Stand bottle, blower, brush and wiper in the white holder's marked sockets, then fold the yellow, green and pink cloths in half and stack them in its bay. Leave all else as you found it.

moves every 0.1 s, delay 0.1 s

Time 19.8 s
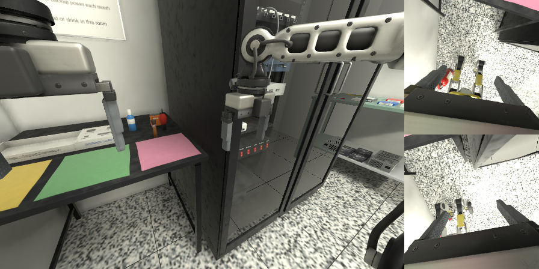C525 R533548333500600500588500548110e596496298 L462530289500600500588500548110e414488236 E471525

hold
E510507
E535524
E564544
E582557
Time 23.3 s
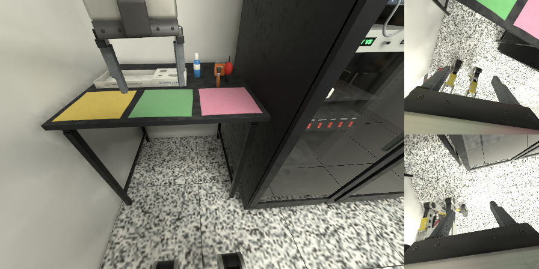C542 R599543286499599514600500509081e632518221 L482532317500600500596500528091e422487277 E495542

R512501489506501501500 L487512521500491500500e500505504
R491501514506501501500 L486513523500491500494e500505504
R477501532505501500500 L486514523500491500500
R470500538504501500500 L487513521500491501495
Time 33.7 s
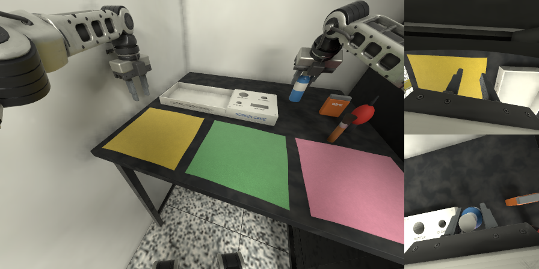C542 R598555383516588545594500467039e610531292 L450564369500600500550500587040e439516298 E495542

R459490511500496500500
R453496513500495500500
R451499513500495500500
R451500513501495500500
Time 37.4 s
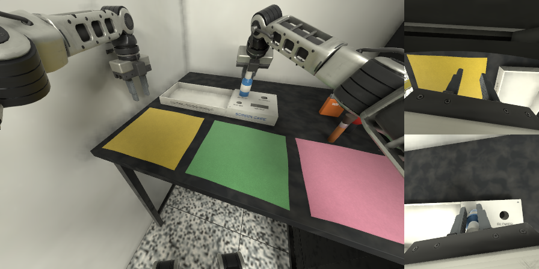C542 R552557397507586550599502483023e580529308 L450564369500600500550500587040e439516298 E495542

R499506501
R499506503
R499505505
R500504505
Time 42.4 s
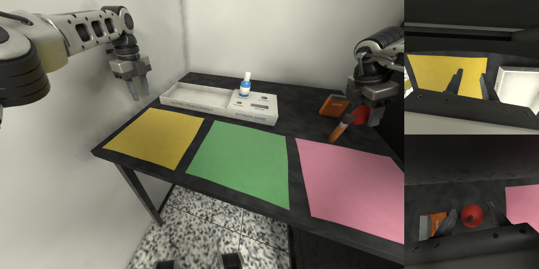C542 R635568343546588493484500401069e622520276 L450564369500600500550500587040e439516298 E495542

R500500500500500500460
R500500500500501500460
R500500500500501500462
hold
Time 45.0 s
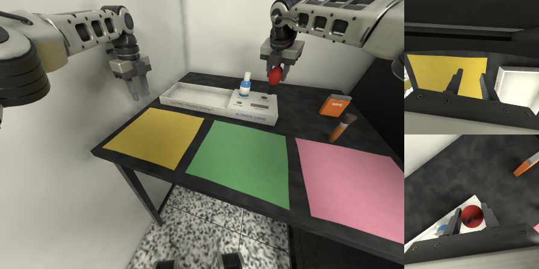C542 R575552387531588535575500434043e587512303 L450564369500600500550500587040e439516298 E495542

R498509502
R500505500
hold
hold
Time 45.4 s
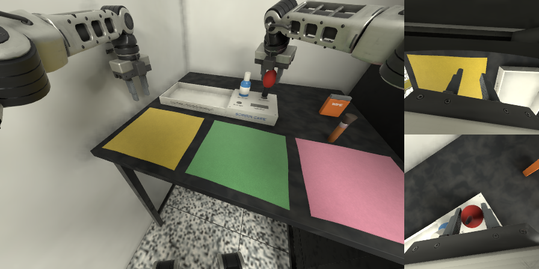C542 R573555388530588536577500436043e586514303 L450564369500600500550500587040e439516298 E495542

hold
hold
R500502499501500500500
R500504499501500501500
R501505499
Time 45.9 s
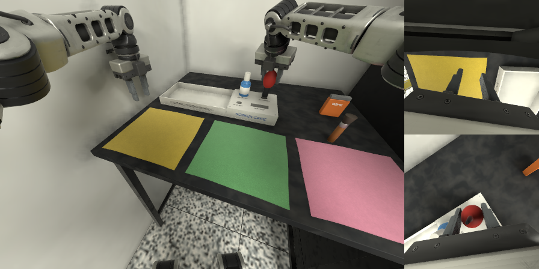C542 R573556388530588536577500436043e588514303 L450564369500600500550500587040e439516298 E495542

R500505499
R500505500
R500506500
R500506500
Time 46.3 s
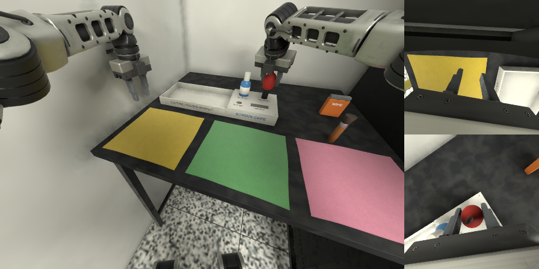C542 R573558388529588537577501436043e588515303 L450564369500600500550500587040e439516298 E495542

R500505500
R500505500
R500505500
R500505500
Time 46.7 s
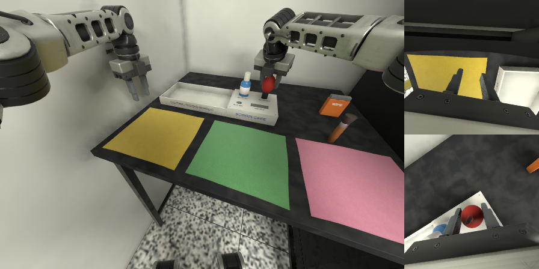C542 R573561388529588536577501436043e589516303 L450564369500600500550500587040e439516298 E495542

R500505500
R500506500
R500506500
R500506500
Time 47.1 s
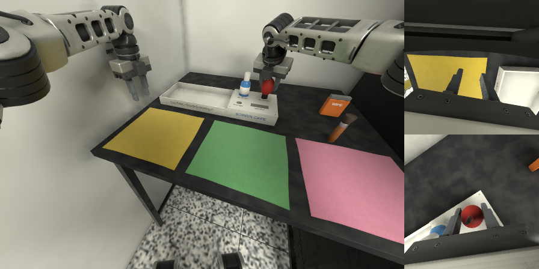C542 R573564388529588537577501436043e589517303 L450564369500600500550500587040e439516298 E495542

R500505500
R500505500
R500505500
hold
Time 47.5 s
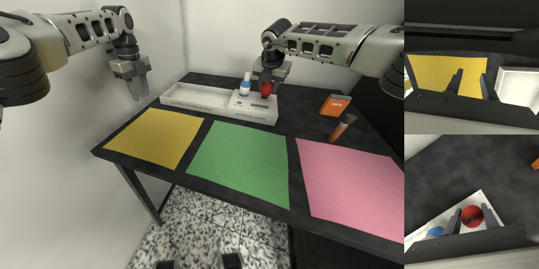C542 R573566388529588536577501436043e589518303 L450564369500600500550500587040e439516298 E495542

hold
R500500500500500500517
hold
hold
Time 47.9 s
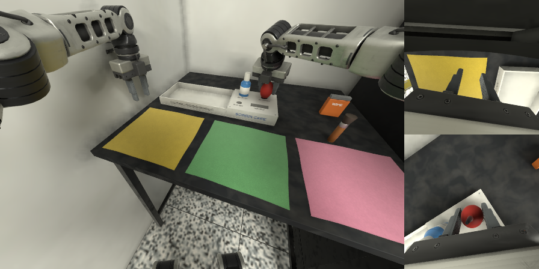C542 R573566388529588536577501436060e589518303 L450564369500600500550500587040e439516298 E495542

hold
R500499500
R500493500
R500484500
R500472500
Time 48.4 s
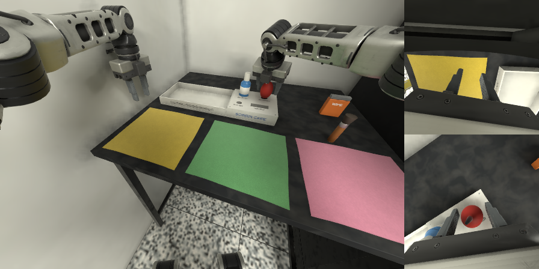C542 R573565388529588536577501436060e589518303 L450564369500600500550500587040e439516298 E495542

R500464499
R500461496500503500500
R499465490500507501497
R499480477499516502500
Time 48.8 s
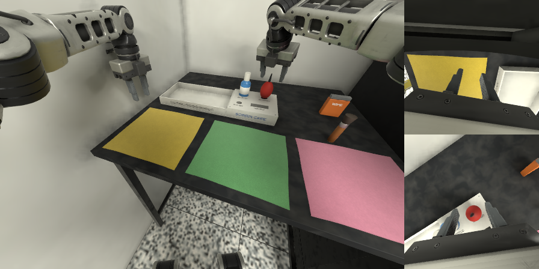C542 R573551387530588536576501435060e587512303 L450564369500600500550500587040e439516298 E495542

R498496465498525502500e507490492
R498504460498528503500e510492492
R497506458498529503497
R497507457498530503500
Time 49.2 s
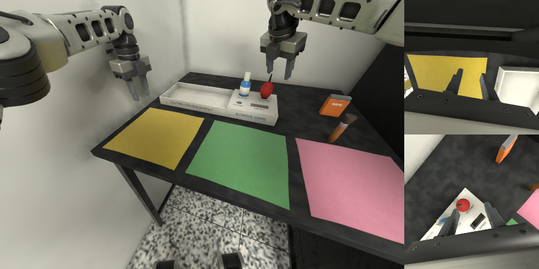C542 R572546374536590524551502414057e590507300 L450564369500600500550500587040e439516298 E495542

R496507458498529504500e511495492
R496507458498529504500e509487489
R496507459498528503500e506483488
R496505468498522502500e505488490 L499500500
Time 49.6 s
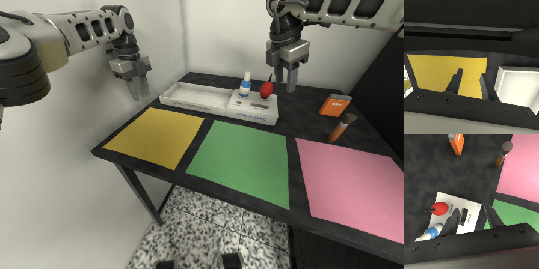C542 R570549355538592505509502400054e594504296 L450564369500600500550500587040e439516298 E495542

R497504479499516502497
R499503489
R500501496499502501500
hold
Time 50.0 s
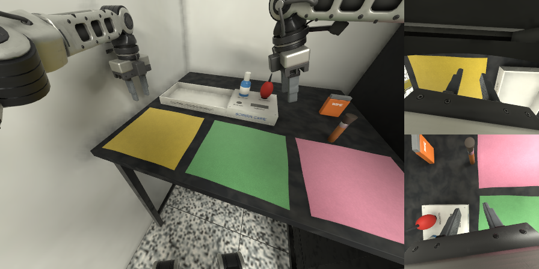C542 R569550345536593495485501401051e596501293 L449564369500600500550500587040e439516298 E495542

hold
hold
hold
B498500499
B495500496
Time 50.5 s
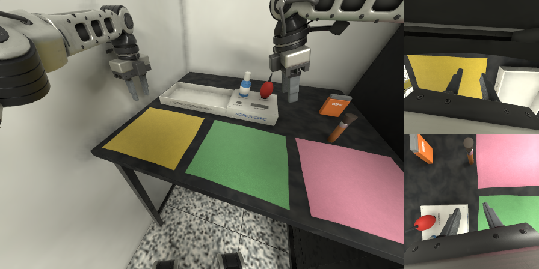C542 R569550345535594494485500401051e597501292 L449564369500600500550500587040e439516298 E495542

B494500495
hold
hold
hold
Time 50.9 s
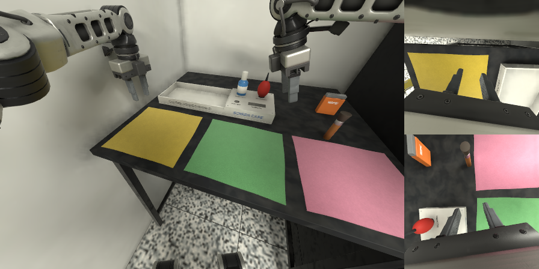C542 R569550345535594495485500401051e596501293 L449564369500600500550500587040e439516298 E495542

hold
R507500498500502500500
R516501496500504500500
R528502493500508500500
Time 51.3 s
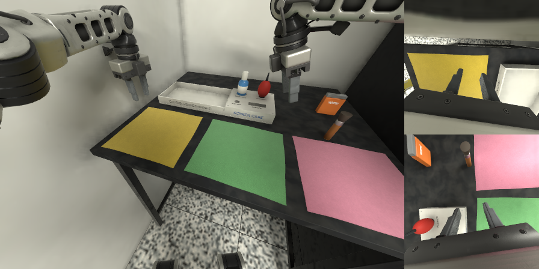C542 R570550344535593494484500401051e597501292 L449564369500600500550500587040e439516298 E495542

R538503490500511500500
R545503489500512500500
R546503488500512500500
R545503489500512499500
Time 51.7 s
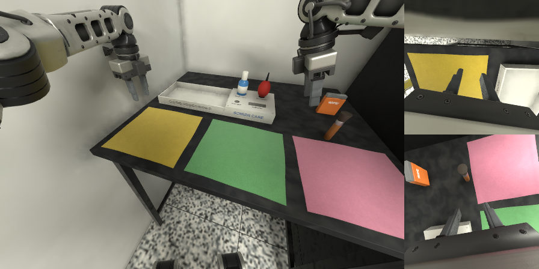C542 R586551340533594489469500405051e607504286 L449564369500600500550500587040e439516298 E495542

R542503490500512499500
R531502492500509500500e512503487
R519501495500505500500
R509500498
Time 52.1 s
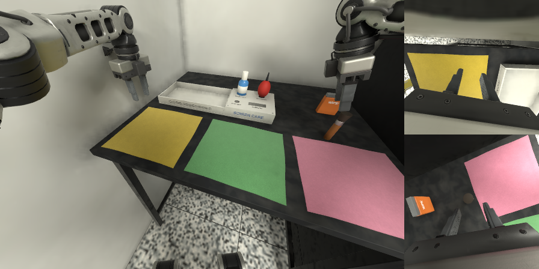C542 R604553336531594483453500412051e616507278 L449564369500600500550500587040e439516298 E495542

hold
hold
hold
R503507499500501500500
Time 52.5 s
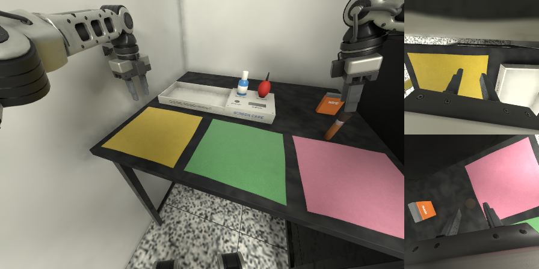C542 R606553335531594483452500412051e616507278 L449564369500600500550500587040e439516298 E495542

R507516497
R510523496
R510526496500500499500
R508522496
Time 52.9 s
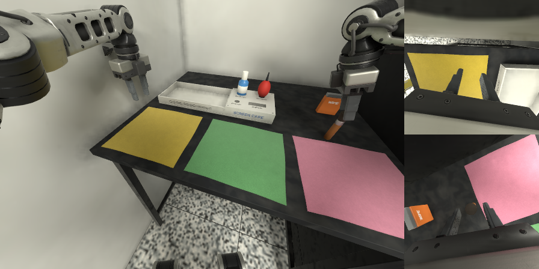C542 R609560334531593483451500413051e618510277 L449564369500600500550500587040e439516298 E495542

R506515497
R503508499
hold
hold
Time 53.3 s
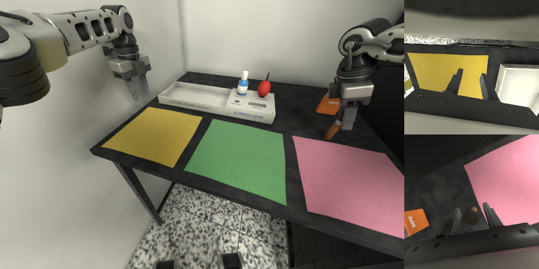C542 R611566333532593483451500413051e620513276 L449564369500600500550500587040e439516298 E495542

R500499500500500500460
R500499500500500500460
R500500500500500500466
hold
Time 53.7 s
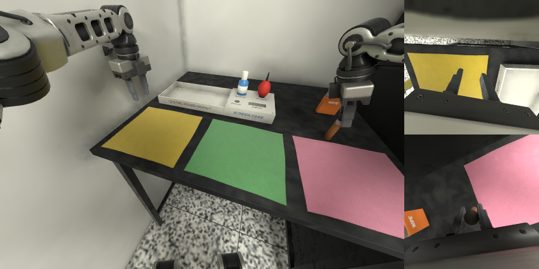C542 R611566333532593483451500413026e620513276 L449564369500600500550500587040e439516298 E495542

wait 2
R500491500
R500481500
R499469501
R495463503500498500500
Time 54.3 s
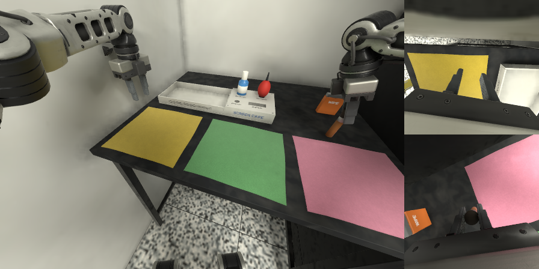C542 R611562333532593483451500413025e620512276 L449564369500600500550500587040e439516298 E495542

R482471512499491500500
R467483521499483500500e478483518
R459493527500478500500e475485521
R456497529501477500500
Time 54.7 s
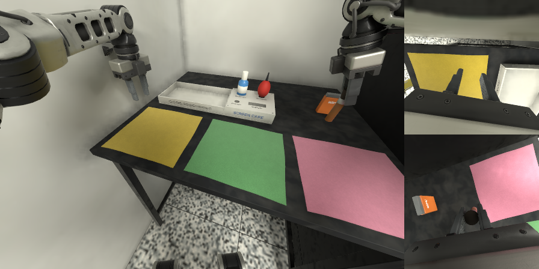C542 R603550338534593486464499407025e614506280 L449564369500600500550500587040e439516298 E495542

R455500529500477500500
R454501530500477501500
R454500530501477501500
R454500529501477500500
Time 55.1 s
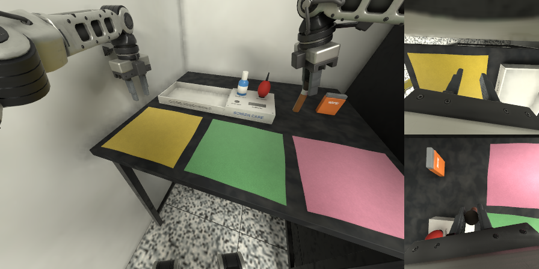C542 R583549351536593499499499400025e601503291 L449564369500600500550500587040e439516298 E495542

R454500529501477500500
R454500529500477501500
R454500529500477501500
R455500529501477500500
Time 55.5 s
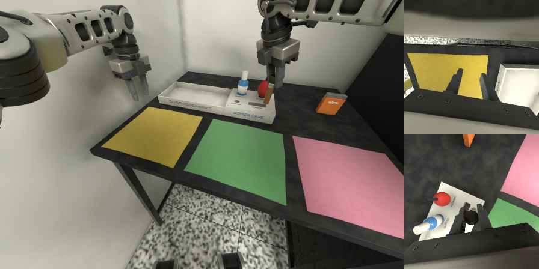C542 R563549364534593512534500406025e586503299 L449564369500600500550500587040e439516298 E495542

R459501526501479500500
R465503522501482500500
R478507514501489500500
R490511506501495500500
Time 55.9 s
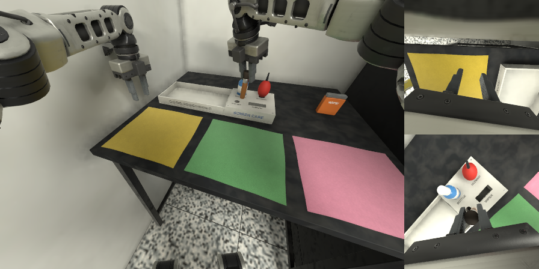C542 R544550376528593522562500421025e570506305 L449564369500600500550500587040e439516298 E495542

R498509502
R500504501
hold
R500501500
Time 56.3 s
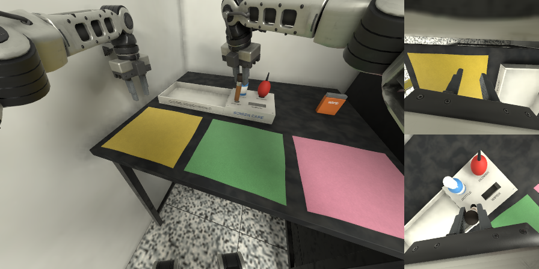C542 R542553378527593524565501424025e569508306 L449564369500600500550500587040e439516298 E495542

hold
hold
R501500500
R502501501
R503502503
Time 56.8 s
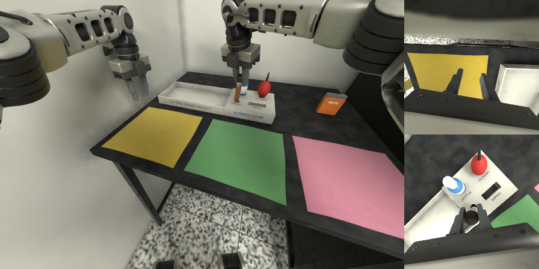C542 R542554378527593524565501424025e569508306 L449564369500600500550500587040e439516298 E495542

R503503503499500500500
R501503502
R500504501
R500505501
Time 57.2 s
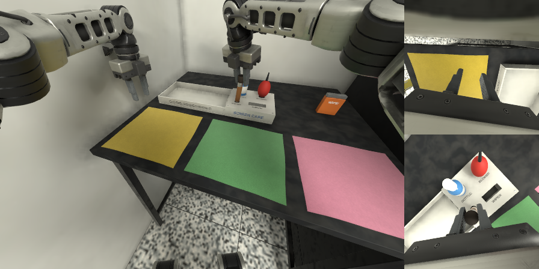C542 R543555379527593523565500424025e568509306 L449564369500600500550500587040e439516298 E495542

R501505501
R500505500
R500505500
R500505500
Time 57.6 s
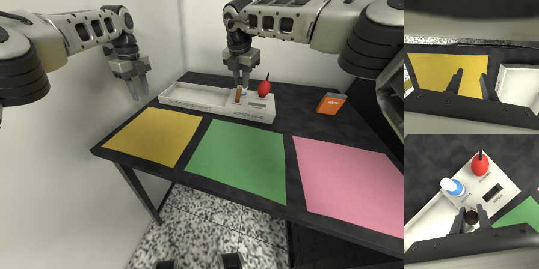C542 R543557379527593523565500424025e568510307 L449564369500600500550500587040e439516298 E495542

R500506500
R500506500
R500505500
R500505499
